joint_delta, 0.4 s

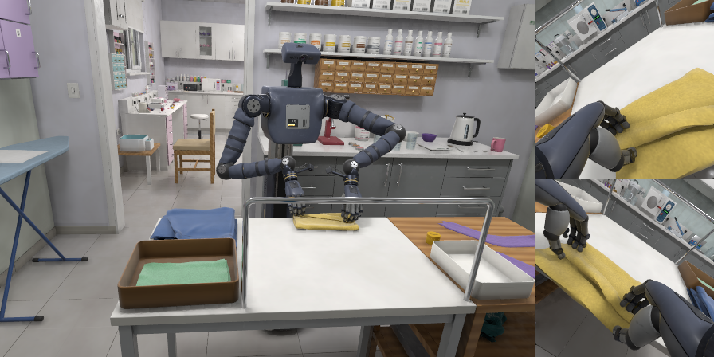R joints 6 25 -50 123 -14 -81 66, 403 -74 26, 10 12 -99, 99 -14 9, 34, tips 15 22 124, 21 72 125, 4 71 125, -13 72 122, -28 74 109. L joints 70 40 -108 108 20 -49 91, 503 91 30, 2 -14 -99, -98 21 -5, 34, tips 15 -22 124, 21 -71 125, 4 -72 125, -12 -72 122, -27 -73 109. Torso joints 743. Base. Camera 1665 -623 614, -91 28 -31, 28 96 4

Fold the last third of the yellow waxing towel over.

R500500500498501501500501t500499500i499499500m501501500r500500500l500500500 L502498501503506499498499t500500500i499500500m501501500r500501500l500500500 B500500500
